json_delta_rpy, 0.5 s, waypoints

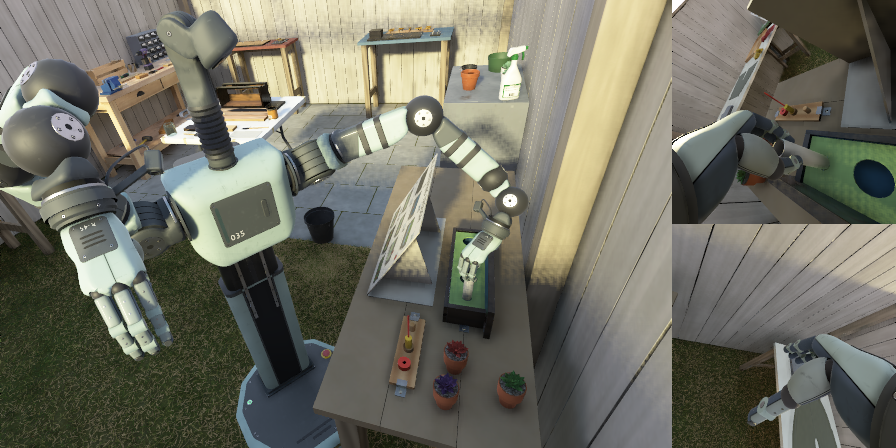R 498 -210 1396, 0 0 -100, 100 0 0, 81, tips 13 -10 103, 18 89 104, 3 90 105, -11 90 102. L 432 427 999, 0 -4 -100, -3 100 -3, 16, tips 13 -25 104, 18 -53 105, 3 -54 105, -11 -48 102. Base. Camera 857 -151 1693, -71 37 -60, 53 84 -12

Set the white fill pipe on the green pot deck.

{"right": {"position": {"x": -0.2, "y": -0.9, "z": -0.1}, "thumb": {"thumb_x": -0.1, "thumb_y": 0.0, "thumb_z": 0.0}}, "left": {"position": {"x": -0.7, "y": -0.1, "z": -9.7}, "rotation": {"roll": 0.1, "pitch": -0.1, "yaw": 0.0}, "grip": 0.00, "thumb": {"thumb_x": 2.3, "thumb_y": -22.8, "thumb_z": -8.3}, "index": {"index_x": -1.0, "index_y": 13.5, "index_z": -5.0}, "middle": {"middle_x": 1.2, "middle_y": 7.4, "middle_z": -2.1}, "ring": {"ring_x": 0.0, "ring_y": -0.6, "ring_z": 0.0}}, "base": {"forward": -0.1, "left": 0.0, "turn_left": 0.0}}
